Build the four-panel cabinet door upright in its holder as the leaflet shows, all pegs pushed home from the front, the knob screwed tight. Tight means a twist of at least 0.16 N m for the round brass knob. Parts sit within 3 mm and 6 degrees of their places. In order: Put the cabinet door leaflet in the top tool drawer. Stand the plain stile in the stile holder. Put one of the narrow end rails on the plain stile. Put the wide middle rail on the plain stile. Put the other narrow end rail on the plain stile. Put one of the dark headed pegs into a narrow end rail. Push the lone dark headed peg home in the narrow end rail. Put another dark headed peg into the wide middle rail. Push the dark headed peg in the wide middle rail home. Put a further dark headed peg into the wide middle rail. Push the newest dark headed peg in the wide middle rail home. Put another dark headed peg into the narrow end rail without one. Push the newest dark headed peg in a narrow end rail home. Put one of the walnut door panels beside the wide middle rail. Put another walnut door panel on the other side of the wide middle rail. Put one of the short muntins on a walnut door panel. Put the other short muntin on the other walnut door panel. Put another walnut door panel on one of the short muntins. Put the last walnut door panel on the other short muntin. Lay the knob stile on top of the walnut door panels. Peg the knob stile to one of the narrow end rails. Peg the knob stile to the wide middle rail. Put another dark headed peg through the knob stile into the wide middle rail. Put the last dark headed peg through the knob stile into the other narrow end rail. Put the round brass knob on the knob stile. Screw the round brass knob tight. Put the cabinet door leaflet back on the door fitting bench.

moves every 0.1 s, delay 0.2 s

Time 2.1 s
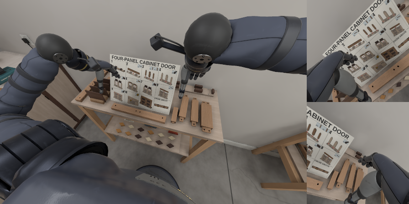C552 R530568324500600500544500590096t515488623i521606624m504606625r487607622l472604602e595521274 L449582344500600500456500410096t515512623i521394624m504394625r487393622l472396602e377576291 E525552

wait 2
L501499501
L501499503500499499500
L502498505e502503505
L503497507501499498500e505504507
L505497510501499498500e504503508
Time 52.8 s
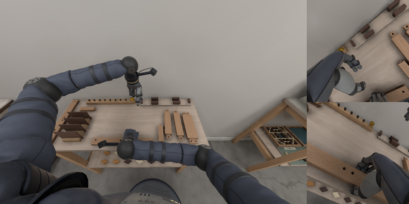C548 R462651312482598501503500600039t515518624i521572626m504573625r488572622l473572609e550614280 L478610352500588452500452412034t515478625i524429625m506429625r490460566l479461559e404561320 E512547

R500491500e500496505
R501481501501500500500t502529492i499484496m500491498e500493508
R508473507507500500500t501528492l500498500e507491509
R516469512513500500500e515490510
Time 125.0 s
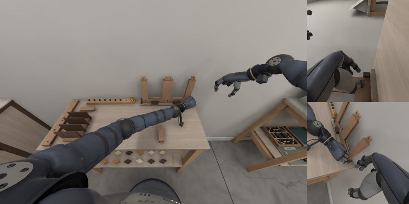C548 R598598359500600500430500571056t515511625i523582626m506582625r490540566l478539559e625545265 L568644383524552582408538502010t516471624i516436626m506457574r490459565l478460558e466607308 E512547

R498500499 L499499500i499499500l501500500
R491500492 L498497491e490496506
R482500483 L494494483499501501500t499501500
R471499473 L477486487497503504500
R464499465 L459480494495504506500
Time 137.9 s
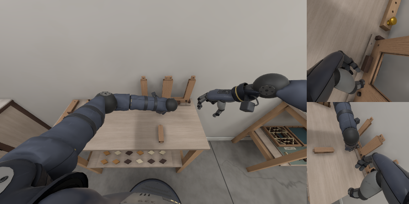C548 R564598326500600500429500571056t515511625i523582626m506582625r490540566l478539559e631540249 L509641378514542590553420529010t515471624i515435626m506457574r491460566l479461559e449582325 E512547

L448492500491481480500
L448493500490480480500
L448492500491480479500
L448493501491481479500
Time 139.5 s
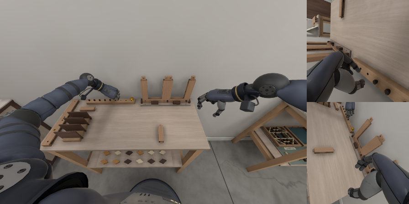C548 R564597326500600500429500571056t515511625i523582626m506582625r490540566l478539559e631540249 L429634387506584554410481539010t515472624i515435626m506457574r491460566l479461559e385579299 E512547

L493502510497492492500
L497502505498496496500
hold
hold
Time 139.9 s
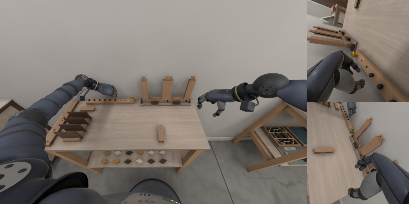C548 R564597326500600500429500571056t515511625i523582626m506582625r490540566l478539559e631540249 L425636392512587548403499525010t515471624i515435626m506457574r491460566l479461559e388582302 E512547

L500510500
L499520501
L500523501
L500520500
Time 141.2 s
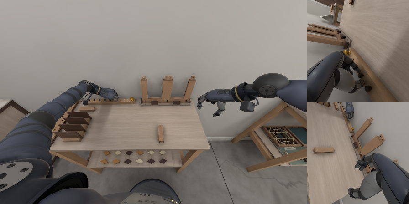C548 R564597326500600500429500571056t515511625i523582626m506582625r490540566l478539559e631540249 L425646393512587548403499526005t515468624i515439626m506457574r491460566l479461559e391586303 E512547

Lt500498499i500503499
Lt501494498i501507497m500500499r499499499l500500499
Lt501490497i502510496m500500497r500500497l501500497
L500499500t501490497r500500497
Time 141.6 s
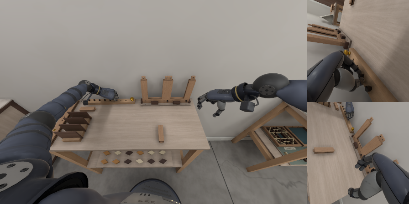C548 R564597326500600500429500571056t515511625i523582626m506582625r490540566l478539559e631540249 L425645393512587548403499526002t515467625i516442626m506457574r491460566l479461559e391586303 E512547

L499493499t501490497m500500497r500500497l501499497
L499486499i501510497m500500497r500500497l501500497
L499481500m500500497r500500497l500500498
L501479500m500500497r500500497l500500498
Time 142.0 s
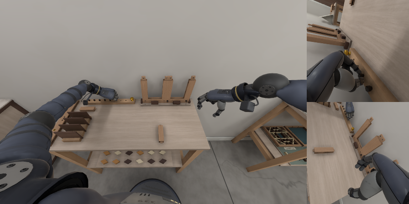C548 R564598326500600500429500571056t515511625i523582626m506582625r490540566l478539559e631540249 L425644392512587548403499526001t515466624i516442625m506457571r490460563l479461556e391585303 E512547

L509483498502504504500
L520488495505509509500m500500497r500499497l500499498
L532495492507514514500
L540501489508518517500m500500497l500499498
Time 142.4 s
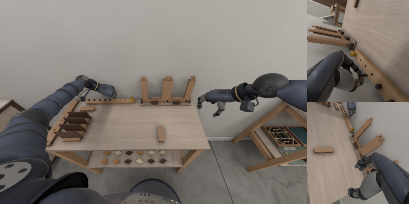C548 R564597326500600500429500571056t515511625i523582626m506582625r490540566l478539559e632540249 L427636392510586550405494530001t515466624i516443626m507456567r490460559l479460553e388581302 E512547

L546504486508519519500r499499499e506494508
L548504484509520520500
L549503483510520520500m500499498r499498499l500499499
L549503482509520520500
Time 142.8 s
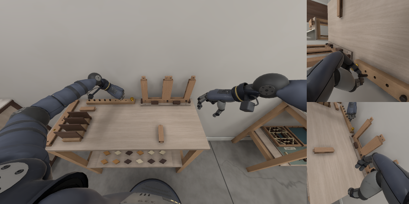C548 R564598326500600500429500571056t515511625i523582626m506582625r490540566l478539559e631540249 L445636387502581559421465550001t515466624i516443626m507456564r490459557l478459551e391579306 E512547

L549503482509520520500
L548504482509520520500
L548504482509520520500
L549504483509520520500
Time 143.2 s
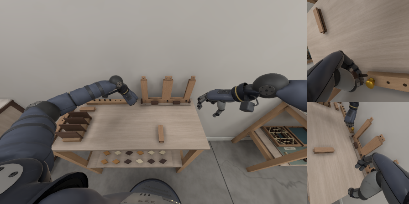C548 R564598326500600500429500571056t515511625i523582626m506582625r490540566l478539559e631540249 L463637380499572569449440562002t515466624i516443626m507455563r490457556l478458551e398580311 E512547

L547504484509520520500
L545504485510520520500
L543505487510520520500
L541505490509520520500
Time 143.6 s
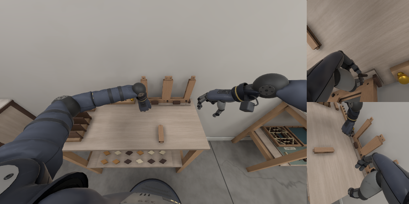C548 R564598326500600500429500571056t515511625i523582626m506582625r490540566l478539559e631540249 L485639373502562579490422561002t515466624i516443626m507455563r490457556l478458551e414581320 E512547

L538505493509520520500
L535506496509520520500e546496508
L532507499509520520500e543495505
L528507503510520520500
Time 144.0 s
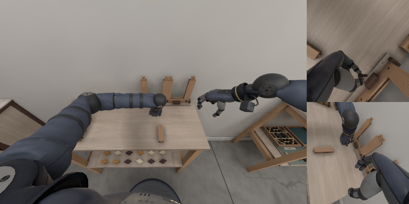C548 R564598326500600500429500571056t515511625i523582626m506582625r490540566l478539559e631540249 L503640369510551586532417545002t515466624i516443626m507455563r490457556l478458551e434582325 E512547

L523508506509519519500
L518508510508517518500
L513507513507514515500
L508505515505511511500
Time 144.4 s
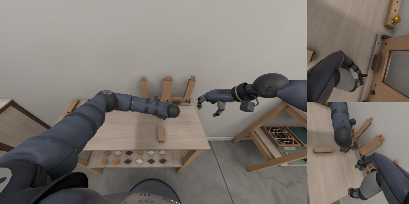C548 R564598326500600500429500571056t515511625i523582626m506582625r490540566l478539559e631540249 L516643370523543588566427518002t515466624i516443626m507455563r490457556l478458551e451580326 E512547

L504503517503507506500
L501501517
L500500510500501500500
hold
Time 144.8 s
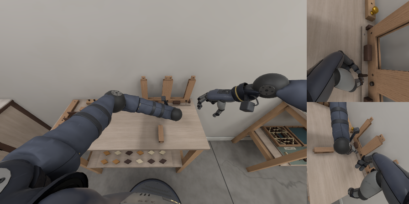C548 R564598326500600500429500571056t515511625i523582626m506582625r490540566l478539559e631540249 L521646377530540587580439500002t515466624i516443626m507455563r490457556l478458551e459580325 E512547

hold
hold
hold
L499500503501498500500
L499500506502497500500t503490497
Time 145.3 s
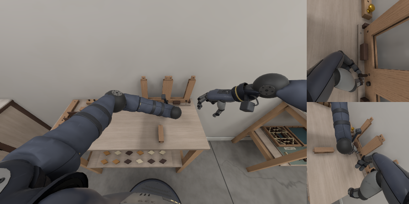C548 R564598326500600500429500571056t515511625i523582626m506582625r490540566l478539559e631540249 L521646379531540586580439500002t515466624i516443626m507455563r490457556l478458551e459580325 E512547

L500500507
L500500506500499500500
L500500503500499500500
hold
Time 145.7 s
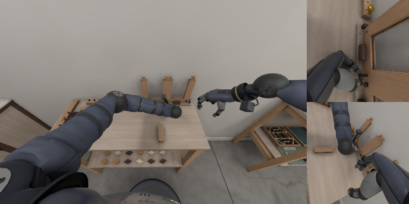C548 R564598326500600500429500571056t515511625i523582626m506582625r490540566l478539559e631540249 L520646381528538588580439501002t516466624i516442626m507455563r490457556l478458551e460580325 E512547

hold
R499500500 L499500504
L499500508
L499499506
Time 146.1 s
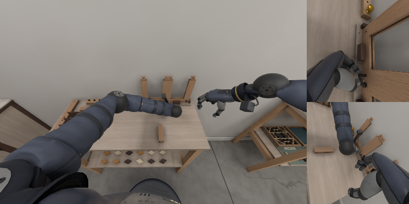C548 R564598326500600500429500571056t515511625i523582626m506582625r490540566l478539559e631540249 L520646382528538588580439501002t516466624i516442626m507455563r490457556l478458551e461580325 E512547

Lt501491497
hold
hold
Lt501495499i501505499
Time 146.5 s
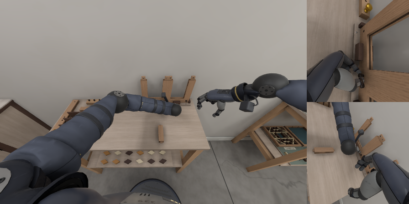C548 R563598326500600500429500571056t515511625i523582626m506582625r490540566l478539559e631540249 L520646384528538588580439501002t515466624i516443626m507455563r490457556l478458551e461580325 E512547

L500500500t501500500i500499500
Lt501501500i500499500
Lt500503500i499497500
Lt500504500i499497500
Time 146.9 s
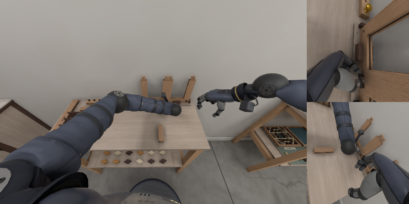C548 R563598326500600500429500571056t515511625i523582626m506582625r490540566l478539559e631540249 L520646384528538588580439501003t515467624i516441626m507455563r490457556l478458551e461580325 E512547

Lt500504500i499494499m500500502r500501502l500501501
Lt500502500i500496499m500503504r501503503l501502505
Lm500501507r500502506l500501504
Lm500500504r500501504l501502504
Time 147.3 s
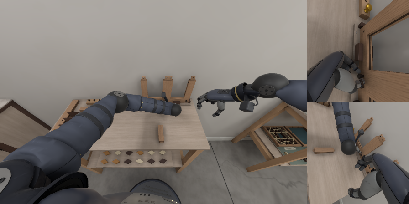C548 R563598326500600500429500571056t515511625i523582626m506582625r490540566l478539559e631540249 L520646384528538588580439501009t515470624i515438626m507455563r490458556l478458551e461580324 E512547

Lm500500503r500500503l501501504
Lm499499504r500500502l501501504
Lr500500502
L501500496m500499503r500500502
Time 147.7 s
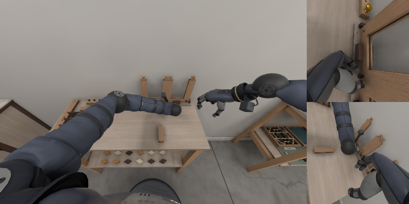C548 R563598326500600500429500571056t515511625i523582626m506582625r490540566l478539559e631540249 L520646384528538588580439501010t515471624i515435625m507457569r490460562l479461556e461580324 E512547

L501500488m500500502r500500502l500500501
L503498486m500500502r500500502
L508493491
L510492498m500500501
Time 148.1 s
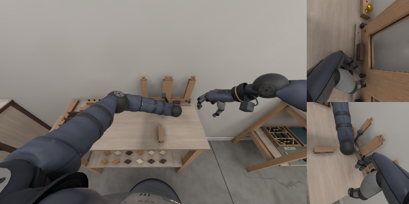C548 R563598326500600500429500571056t515511625i523582626m506582625r490540566l478539559e631540249 L521646381528538588579439501010t515471624i515435625m506456573r490460565l479461559e461580324 E512547

R501500500 L507495504
L502498507
L500499507
L500499505
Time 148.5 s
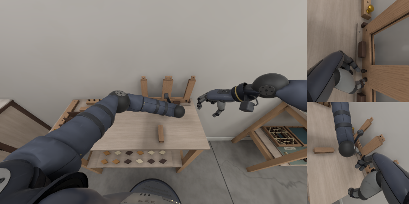C548 R563598326500600500429500571056t515511625i523582626m506582625r490540566l478539559e631540249 L524643380528538588580439501010t515471624i515435625m506456574r490460566l479461560e463579324 E512547

L499499503
L500500500
hold
hold
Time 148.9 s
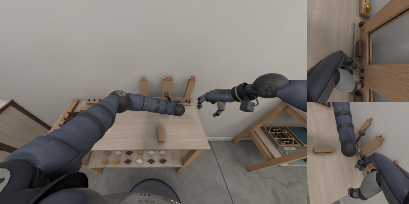C548 R564598326500600500429500571056t515511625i523582626m506582625r490540566l478539559e631540249 L524643383528538588579439501010t515471624i515435625m506456574r490460566l479461560e464579324 E512547

hold
L500500500
hold
L499500496499499499500
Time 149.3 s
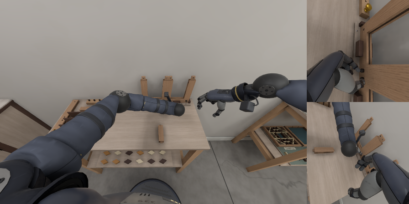C548 R564598326500600500429500571056t515511625i523582626m506582625r490540566l478539559e631540249 L524643383528538588580439501010t515471624i515435625m506456574r490460566l479461560e464579324 E512547

L496499487499498498500
L489499483498496496500
L477498491496491491500
L465496500493486485500
L456495503492482482500
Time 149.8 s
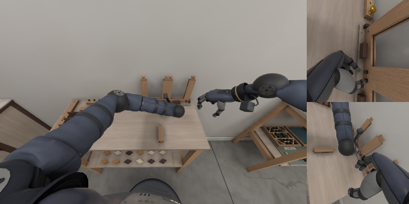C548 R563598326500600500429500571056t515511625i523582626m506582625r490540566l478539559e631540249 L521643378526539588577437505010t515471624i515435625m506456574r490460566l479461560e460579325 E512547

L451494502491481480500
L448494501491481480500
L447493500491481480500
L446493500491480480500
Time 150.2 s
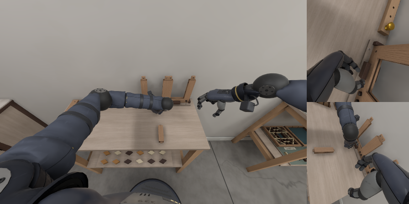C548 R564598326500600500429500571056t515511625i523582626m506582625r490540566l478539559e631540249 L503641378515545588554422531010t515471624i515435625m506456574r490460566l479461560e440579327 E512547

L445492500491480480500
L445492500491481480500e445492479
L446492500491481480500e449490476
L447492501491481480500
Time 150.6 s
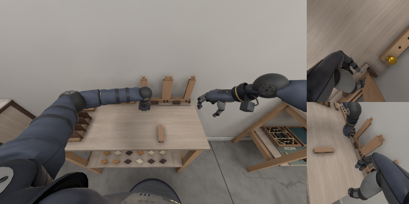C548 R564598326500600500429500571056t515511625i523582626m506582625r490540566l478539559e631540249 L479638378504554584516417553010t515471624i515435625m506456574r490460566l479461560e415578321 E512547

L448494502491480480500
L449494503491480480500
L450495505490481480500
L452495506491481479500
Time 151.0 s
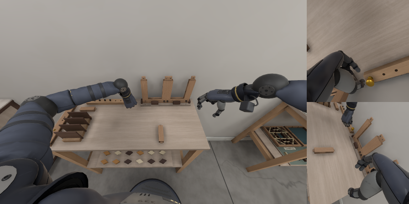C548 R564598326500600500429500571056t515511625i523582626m506582625r490540566l478539559e631540249 L456636379498565576474427563010t515471624i515435625m506456574r490460566l479461560e394574310 E512547

L456497507491481479500
L458498509491481480500
L462499513491481480500
L467500515491481480500
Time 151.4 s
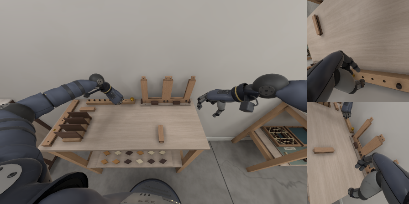C548 R564598326500600500429500571056t515511625i523582626m506582625r490540566l478539559e632540249 L435634381500576565436450559010t515471624i515435625m506456574r490460566l479461560e383572300 E512547

L472502516491481481500
L478503516492483483500
L484504515494487486500
L490503513496490490500
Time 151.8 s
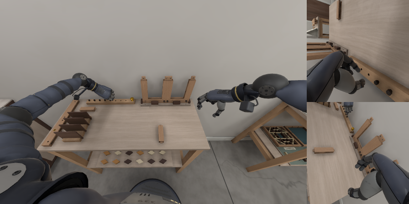C548 R564598326500600500429500571056t515511625i523582626m506582625r490540566l478539559e632540249 L419634388507585552409484538010t515471624i515435625m506456574r490460566l479461560e383575300 E512547

L494502508497493494500
L497501504
L499500501500499499500
hold
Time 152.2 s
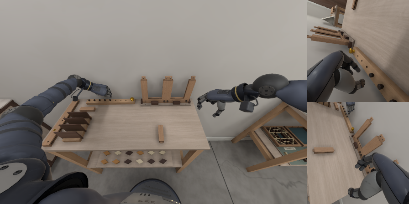C548 R564598326500600500429500571056t515511625i523582626m506582625r490540566l478539559e631540249 L415636392513587548403500526010t515471624i515435625m506456574r490460566l479461560e387577303 E512547

hold
L500511500500500501500
L500521500
L500524500
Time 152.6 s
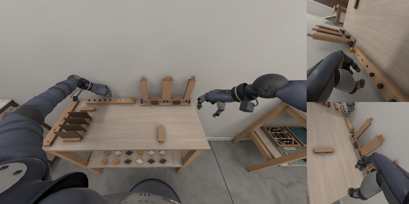C548 R564598326500600500429500571056t515511625i523582626m506582625r490540566l478539559e631540249 L415636393513586549403500526010t515471624i515435625m506456574r490460566l479461560e387578303 E512547

L500521500
L500512499
L500504499
hold
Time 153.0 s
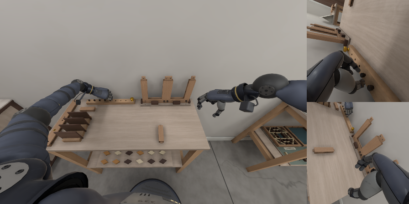C548 R564598326500600500429500571056t515511625i523582626m506582625r490540566l478539559e631540249 L415645393512587548403500526010t515471624i515435625m506456574r490460566l479461560e390581304 E512547

Lt500501500
Lt500496500i500503500
hold
Lt500496500i500504500
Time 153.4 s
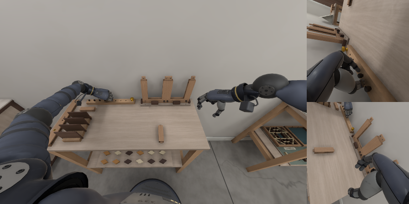C548 R564598326500600500429500571056t515511625i523582626m506582625r490540566l478539559e631540249 L415646393512587548403499526010t515471624i515435625m506456574r490460566l479461560e390582304 E512547

Lt500496500i500504500
Lt500496500i500504500
Lt500496500i501504500
Lt500499500i500501500
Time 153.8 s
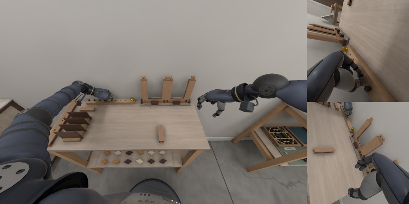C548 R564598326500600500429500571056t515511625i523582626m506582625r490540566l478539559e631540249 L415646393512587548403499526003t515466624i515439625m506456574r490460566l479461560e390582304 E512547

Lt500495498i501506498m500500499r500500499l500500499
L500499500t501492497i501509497m500500497r500500497l501500497
L500493500t501493498i501507498
L500486500t500496499i500504499m500500497r500500497l501499497
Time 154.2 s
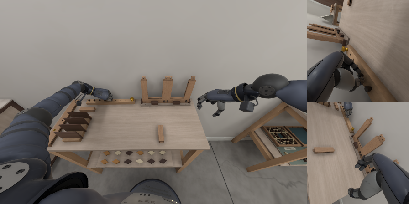C548 R564598326500600500429500571056t515511625i523582626m506582625r490540566l478539559e631540249 L415646393512587548403499526002t515465624i516441625m506456574r490460565l479461559e390582304 E512547

L500480500m500500497r500500497
L501478499m500500497r500499498l500499498
L508483497503505505500i501504499m500500497
L517490495506510510500
